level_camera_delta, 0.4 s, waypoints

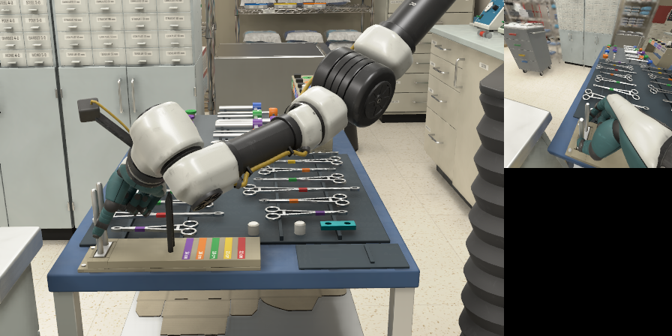R -224 364 880, -53 85 1, 2 0 100, 21, tips 15 22 124, 15 70 125, 6 45 63, -10 43 56, -22 41 51. Base. Camera 426, 0 31 95, 100 1 0

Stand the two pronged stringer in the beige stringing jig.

R500502500501500501486t500506499i501493498m500500500r500500500l501499501 B501500500
